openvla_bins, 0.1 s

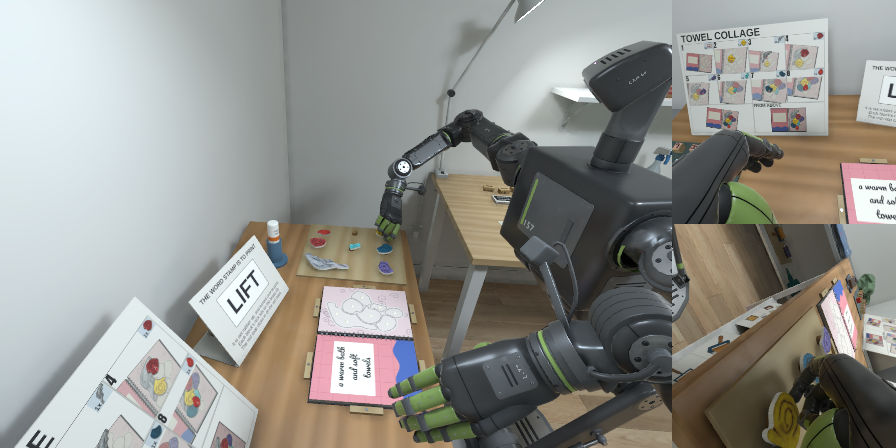R 147 39 1091, -45 79 42, 13 52 -84, 26, tips 16 18 107, 16 75 108, 6 43 75, -10 40 66, -22 39 60. L 131 203 434, -20 52 83, 93 -17 33, 96, tips 15 12 123, 21 -106 124, 4 -106 125, -13 -107 122, -28 -104 102. Base. Camera 1454, 3 -85 -52

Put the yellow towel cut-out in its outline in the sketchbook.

128 128 128 128 128 128 59 128 129 128 128 127 127 128 128 126 128 128 126 128 128 127 128 128 128 128 128 128 255 128 128 128 128 128 128 128 128 128 128 128 128 128 128 128 128 128 128
